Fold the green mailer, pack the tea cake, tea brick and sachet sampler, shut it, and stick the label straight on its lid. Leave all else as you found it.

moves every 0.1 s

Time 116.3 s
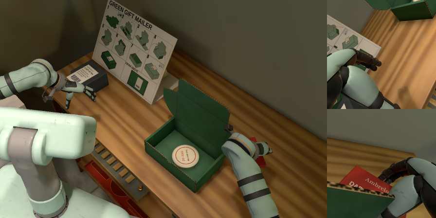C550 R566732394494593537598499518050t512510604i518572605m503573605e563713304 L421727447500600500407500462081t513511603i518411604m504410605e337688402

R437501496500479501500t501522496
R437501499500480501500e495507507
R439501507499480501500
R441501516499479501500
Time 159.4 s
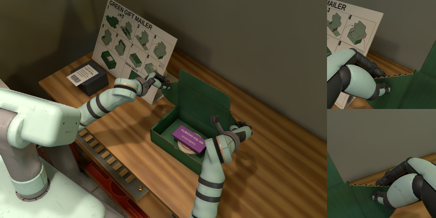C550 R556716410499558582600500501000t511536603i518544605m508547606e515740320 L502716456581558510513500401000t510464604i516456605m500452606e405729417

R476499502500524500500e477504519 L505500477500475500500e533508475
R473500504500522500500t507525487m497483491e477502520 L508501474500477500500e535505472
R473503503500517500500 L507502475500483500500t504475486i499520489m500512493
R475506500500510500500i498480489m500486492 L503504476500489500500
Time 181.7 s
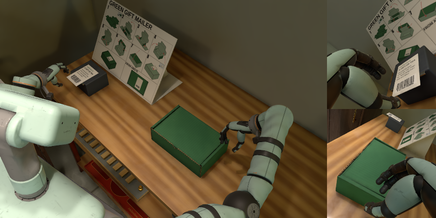C550 R550727398476594476433502574029t513517605i518563606m503555606e544699331 L397731485521587545464550421044t513489605i518433605m504433606e319693405

Rt500504500i500494500m500494500
Rt500505500i500494500m500494500
Rt500505500i500494500m500494500
R500498497t500505500i500493500m500494500 L500498498
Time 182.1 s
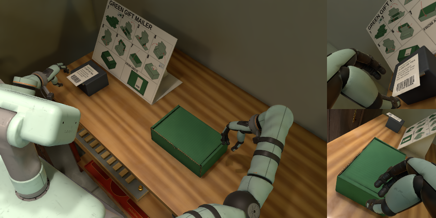C550 R550727398476594476433502574017t513523605i518556606m503548606e544699331 L398731485521587545465550421044t513489605i518433605m504433606e319693405

Rt500505500i500493500m500494500 L501498498
Rt500505500i500493500m500495500
Rt499505500i500493500
Rt499505500i500493500
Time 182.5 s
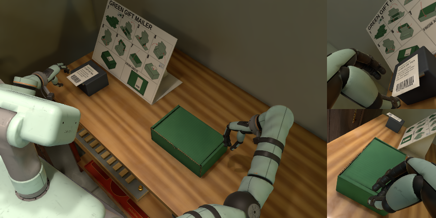C550 R551727398476594476433502574004t513528605i518548606m503542606e545699331 L398731485520587545465550421044t513489605i518433605m504433606e319694405

Rt500506499i500493499m500499499
Rt500506499 L500505500505500498500
Rt500505500 L502519504514500494500
Rt500504500 L504529506520500492500
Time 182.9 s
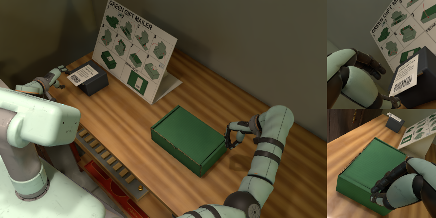C550 R551727398476594476433502574000t513533605i518543605m503541605e545699331 L399736487526579556468562428044t513489605i518433605m504433606e321705401

Rt500502500 L505531506522500491500
Rt501508497i499494498m500498499 L506526507517500493500
Rt501510496i499492497m500497498 L507513509
Rt500503499i500496499m500499500 L507503512
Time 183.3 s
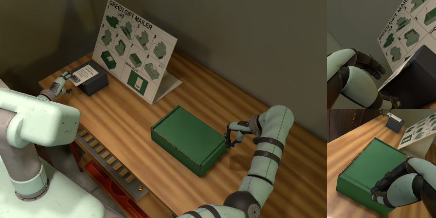C550 R551727398476594476433502574000t512536604i518542605m503541604e545699331 L402744491531565569474576441044t513489605i518433605m504433606e335732389

L506499513501500500500
Rt501502499 L504498510
L502498504
hold
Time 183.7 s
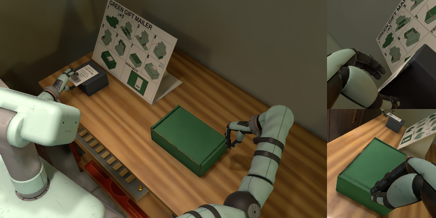C550 R551727398476594476433502574000t512534604i518542605m503541605e545699331 L403745495532564570474577441044t513489605i518433605m504433606e338733393

Ri499497499
hold
Lt500495500i500505500m500506500
hold
Lt500495500i500505500m500506500
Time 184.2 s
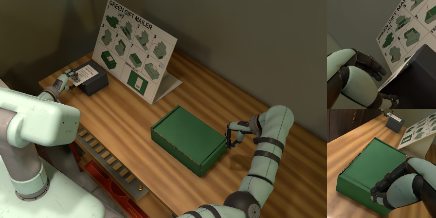C550 R551727398476594476433502574000t512534604i518542605m503541605e545699331 L403745495531564570474577441036t513486605i518437605m504438606e338733393

Lt500495500i500505500m500506500
Lt500496500i500505500m500506500
Lt500495500i500505500m500506500
Lt500495500i500505500m500506500
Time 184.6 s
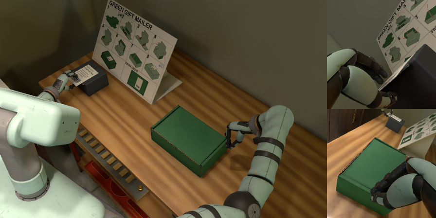C550 R551727398476594476433502574000t512534604i518542605m503541605e545699331 L403744495531564570474577441025t513481605i518442605m504444606e338733393

Lt500495500i500505500m500506500
Lt500495500i500505500m500506500
Lt500495500i500505500m500506500
Lt500494500i500505500m500501499
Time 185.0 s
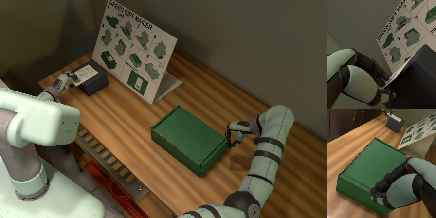C550 R551727398476594476433502574000t512534604i518542605m503541605e545699331 L403744495531564570474577441014t513475605i518448605m504449607e338732393

Lt500494500i500505500
Ri500498499 Lt500494500i500505500
Lt500494500i500501500
Rt500503499 Lt500494499
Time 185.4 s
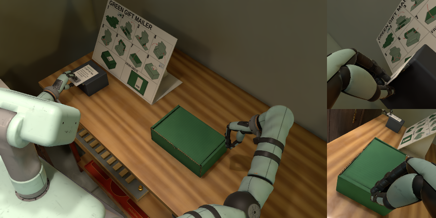C550 R551727398476594476433502574000t512534604i518542605m503541605e545699331 L403744495531564570474577441008t513470605i518450606m504449605e338733393

Lt500496499i500503499
Lt500492497i500509497m500503499
Lt500494498
hold
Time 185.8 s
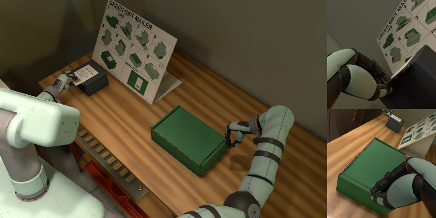C550 R551727398476594476433502574000t512534604i518542605m503541605e545699331 L403744495531564570474577442004t513467604i518451606m504449605e338733393

Rt501503499
Lm500503499
hold
Lt501494498i499508498m500504499
L499494497t501493497i499509497e494493504
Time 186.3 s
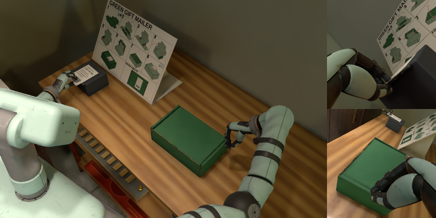C550 R551727398476594476433502574000t512535604i518542605m503541605e545699331 L403744495532564570474577442004t513467604i518451606m504449605e338733393

L497484494t501492497m500505498
L494470487499500500500t501493498i499510496m500505498
R499498497500500500500 L490454478499500500500t501493498
L489445474498500501500t501492497
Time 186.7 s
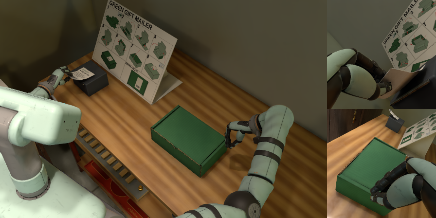C550 R551727398476594476433502574000t512535604i518542605m503541605e545699330 L401732490531565569474576441000t513464603i518456605m504453604e328723393

Ri499497499 L490442474498500501500t501490496i499508497m500503499
L494454479t501489495i499509496e476459501
L497474488499500501500t502488495i499510496m500504498e488475502
L499489495i499511496e496491501
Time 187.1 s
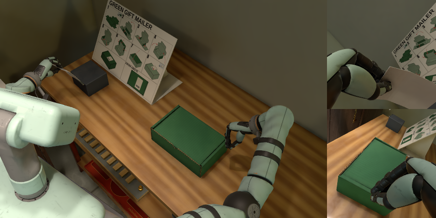C550 R551727398476594476433502574000t512534604i517542605m503541605e545699331 L397714481530567568473574439000t513463603i517455605m503453604e317706394

Lt502487494i500511495m500505497e500498501
Ri500497499 Lt502486494i500512495
Lt502484493i500513494
hold
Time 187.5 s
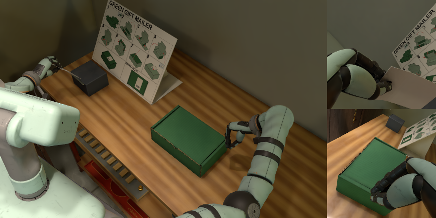C550 R551727398476594476433502574000t512534604i518542605m503541605e544699331 L397713481530567568473574439000t513463603i519456605m503453603e317706394

R498499500 L514498496t502482492i497513494m501506498
R496500503 L540498491500501501500t502481491i495513493m501507497
R494501505 L557498487500501502500t503480490
R494501505 L562498485500501503500t504478489m500509495e539524538
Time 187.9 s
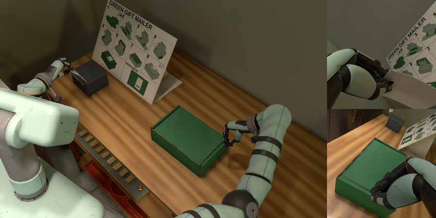C550 R549728400476594476433502574000t512534604i518542605m503541605e544699332 L412713478529567568471574439000t512464603i522459604m504452604e326712402

R494501505 L562498483500502503500e545525536
R493501504 L560498479499502502500t505477488i495513493e552528529
R492500504 L559498476499502502500t505476487i495514492m500510495e557529522
R492500504 L558498475500502502500t506475487i496515492e561527516
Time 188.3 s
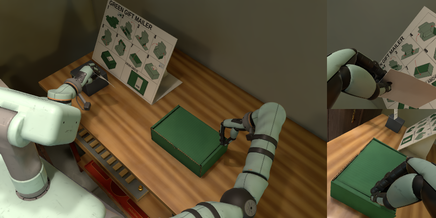C550 R546729402476594475433502574000t512534604i518542605m503541605e543700334 L438714469528569567467572439000t511463603i518458604m503453604e349725414

R493501505 L557499474500502502500e563524511
R494500505 L557500473500502502500e564519506
R495500503 L558500473499502502500e564514501
R497499501 L558499473499502502500e563509498
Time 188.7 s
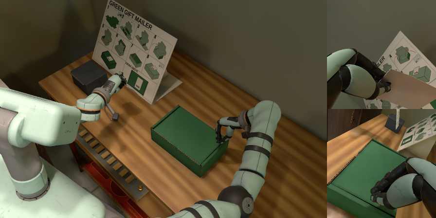C550 R544730405476594475433502574000t512534604i518542605m503541605e541701335 L464714457527570566464571439000t511463603i517457605m502453604e377734416

L557499474500502502500e560504495
L556500474500501502500e557499492
L556500474500501502500e556494491
L556500474500502502500e553491489
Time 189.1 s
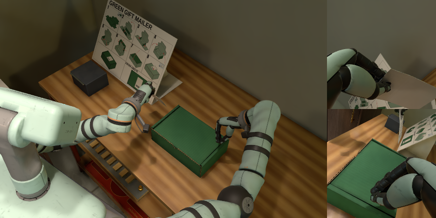C550 R544729405476594476433502574000t512534604i518542605m503541605e541701335 L490715445525571566460570440000t511463603i517457605m502453604e404734412

L556500475499502502500e551488487
R498498499 L556500475499502502500t509476487i500517491m502510495e550483485
L556500474499502502500e548479484
L555500474499502502500e546470490
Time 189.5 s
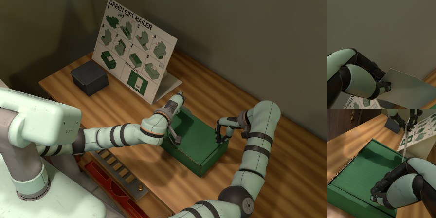C550 R544730405476594476433502574000t512534604i518542605m503541605e541701335 L515715433523572565456568441000t511463603i517457605m503453604e426727404

L546500479e538466498
L529500488e524472501
L514500495499501500500e512483502
hold
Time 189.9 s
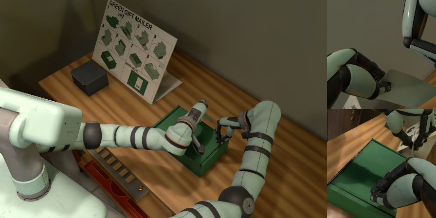C550 R544730405476594476433502574000t512534604i518542605m503541605e541701335 L530716426522572565454567441000t511463603i517457605m504454604e438716402

hold
hold
hold
hold
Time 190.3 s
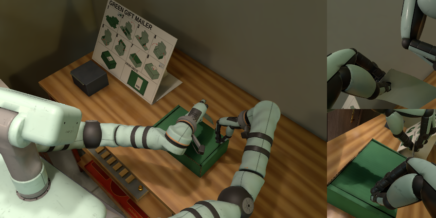C550 R544730405476594476433502574000t512534604i518542605m503541605e541701335 L530716426523573565454567441000t511463603i517457605m504454604e438716403

hold
R498498500 L497499501
L497499502
R498498500 L498498501
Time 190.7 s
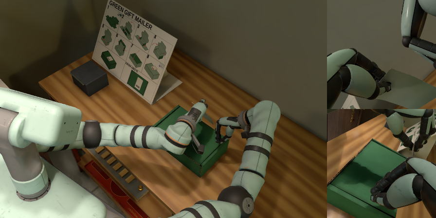C550 R544730405476594476433502574000t512534604i518542605m503541605e541701335 L530716426523573564454567441000t511463603i517457605m504454604e438716403

hold
hold
L497507498497498496500e500501500
L495516496495496493500e498503500
L490515491496497495500e495505501
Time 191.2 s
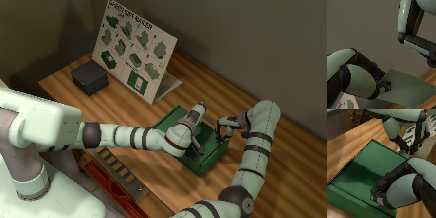C550 R544730405476594476433502574000t512534604i518542605m503541605e541701335 L529720425525574562459566437000t511463603i517457605m504454604e437717403

R498498500 L486511487e492507502
R494500503 L484511485e491510500
R488502508 L485512485
R479505517 L486514486t510476487
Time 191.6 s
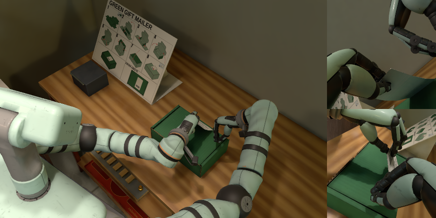C550 R542730407476594476433502574000t512534604i518542605m503541605e540701337 L523725419526575561461566436000t511463603i517457605m504454604e433721403

R470509525 L488516488
R466511529 L490517491
R468511527 L492517493
R476512519i500498499 L494516494
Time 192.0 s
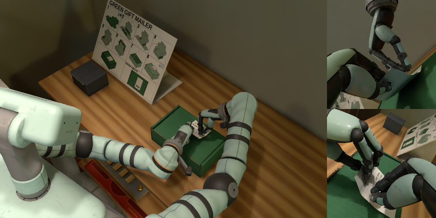C550 R529736419476594475433502574000t512534604i518542605m503541605e532702347 L519733415525575561461566436000t512463603i517457605m504454604e429727400

R486512511 L495514495
R493508504 L497509496
L498505498e500500502
L498501498e501498503
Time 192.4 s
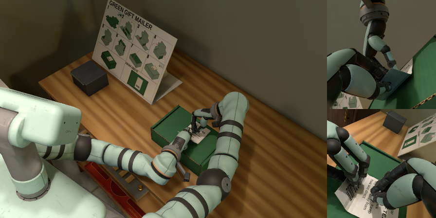C550 R525740423476594475433502574000t512535604i518542605m503541605e529703349 L518738414525575561461566436000t512463603i517457605m504454604e428729399

L498499499
hold
Ri500497499
R501497497
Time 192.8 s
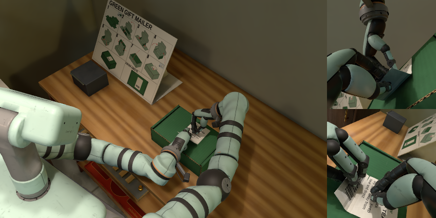C550 R525740422476594476433502574000t512535604i518542605m503541605e529703349 L518739414525575561461566436000t512463603i517457605m504454604e428729400

R513490486
R526483473 L499497500
R530482469500501500500 L501489501
R527484472 L504481502
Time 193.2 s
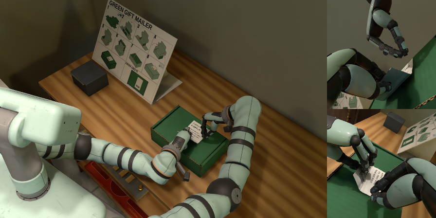C550 R535734413476594476434502575000t512535604i519542605m503541605e536703341 L518737414525575561461566436000t512463603i517457605m504454604e428728400

R515489483 L505478504
R504495494 L505478507501501500500
L506481509
L509482511500500499500
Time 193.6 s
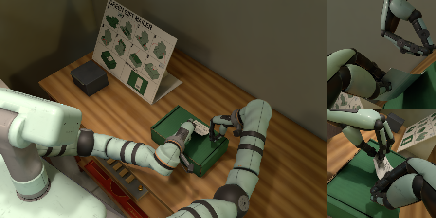C550 R539732409476594476434502575000t512535604i519542605m503541605e539703338 L521728417526575562460566436000t512463603i517457605m504454604e431724402

L511484512e510484508
Ri499497499 L511485513
L511485513
L510485512
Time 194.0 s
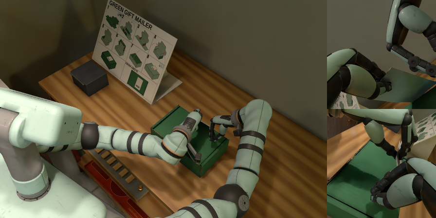C550 R539732409476594476434502575000t512534604i518542605m503541605e539703338 L527722423526575561461566436000t513463603i517457605m504454604e436718404

L508486510
L506487507
L502492504
L499496501
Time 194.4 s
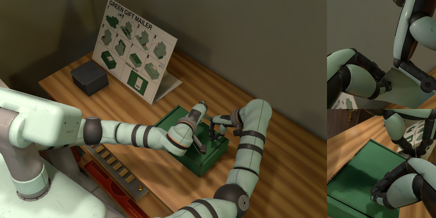C550 R539732409476594476434502575000t512534604i518542605m503541605e539703338 L531718426526575561461566436000t513463603i517457605m504454604e438714405

hold
hold
L494505496501502501500
L489512491502504502500
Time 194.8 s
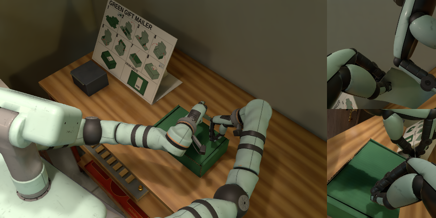C550 R539732409476594476434502575000t512534604i518542605m503541605e539703338 L530719425526574562459566437000t513463603i517457605m504454604e437715405

L486512487502503502500
R497498501 L484511486e490511499
R489501508 L485512485e491511497
R480504516 L486514486e491513495
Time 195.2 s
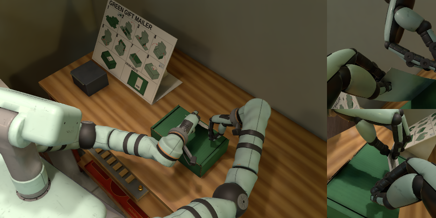C550 R537733411476594476434502575000t512534604i518542605m503541605e538703339 L524725420527574562457567439000t513463603i517457605m504454604e432721405

R473507523 L487516488e492513495
R469508527500499500500 L489516489
R475510521i500499500 L492516491
R484512512t501504499 L495516493
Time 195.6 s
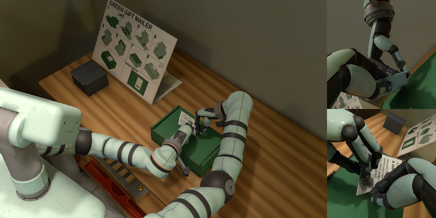C550 R527737421476594475433503574000t512533604i518539604m503540605e531702348 L519733416526574562457567439000t513464604i516456605m504455603e429726403

R492508504 L496515494i500518490m500507496
L496513495t506475486m500505497
L497507497t504474486i499520490
Rt501503499 Lm500504498
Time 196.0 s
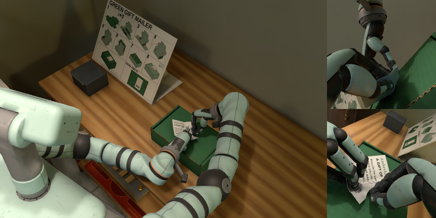C550 R525740422476594475433502574000t512534604i518541605m503541605e529703349 L518738414526574562457567439000t517463604i517456605m504458602e427729401

L499499500i499520489
Lt502475487
R501497498
R512494491
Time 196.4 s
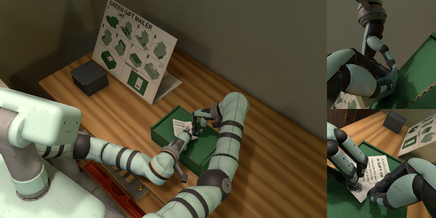C550 R526740422476594475433502574000t512534604i518541605m503541605e529703349 L518739414526574562457567439000t517463604i517456605m504457602e427729401

R523491482 L499497500
R528488474 L499494500
R530485469 L499490501t501475486
R530483467 L499484502e503494506
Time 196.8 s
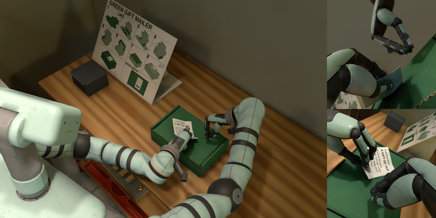C550 R538735412476594476433502574000t512534604i518541605m503541605e537703341 L518737414526574562457567439000t516463604i517456605m504457602e427728401

R529483467 L499480503
R521486475 L500478505
R513491484 L500478507
R505495493 L500477510
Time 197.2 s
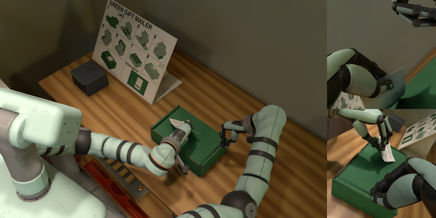C550 R548730401476594476433502574000t512534604i518541605m503541605e543701332 L519728416526574562457566439000t516463604i517456605m504457602e428726404

R500497498 L500476511t500475486i499521488m500503498
L501477511e505487509
L502477511e506486509
L505477509e507486507
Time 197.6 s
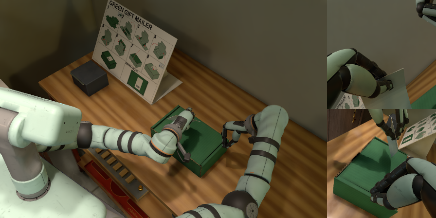C550 R548729400476594476433502574000t512534604i518541605m503541605e543701332 L520718421526574562457566439000t515463604i517456605m503457602e430721407

L507478508
L505482507t499475487m501503499
L503487505
L501492502
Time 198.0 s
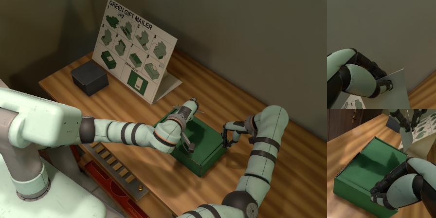C550 R548730400476594475433502574000t512534604i518541605m503541605e543701332 L523711424526574562457566439000t515463604i517456605m504456603e434716408

L499496501
hold
hold
R497498501500501500500 L501502501495509493500
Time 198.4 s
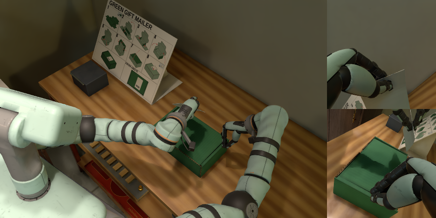C550 R548730400476594475433502574000t512534604i518541605m503541605e543701332 L523711425526574562457567439000t514463604i517456605m504456603e434716408

R495498502 L503506503490518488500
R494498503 L502507505489520486500e470497530
R494499503 L503507504489521485500e470494529
R495499503 L504507504489521485500e470493526
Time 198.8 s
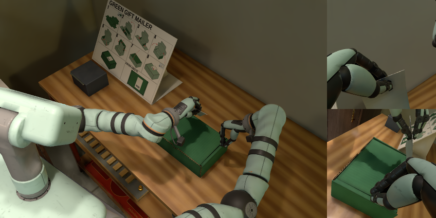C550 R546730402476594476434502575000t512534604i518541605m503541605e543701333 L526714425555574539453566442000t514463604i517456605m504456603e422715420

R496498502 L504507504488521486500t499475486m500505498
L504507504488522486500
L504507504489521486500
L502505503492515490500
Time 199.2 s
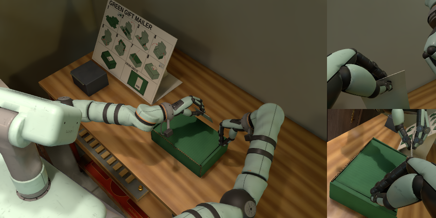C550 R546729402476594476434502575000t512534604i518541605m503541605e542701333 L530717426576564506449567446000t514463604i517456605m504456604e412714427

L500502501495508494500
L499500500
L499499500500501499500
hold
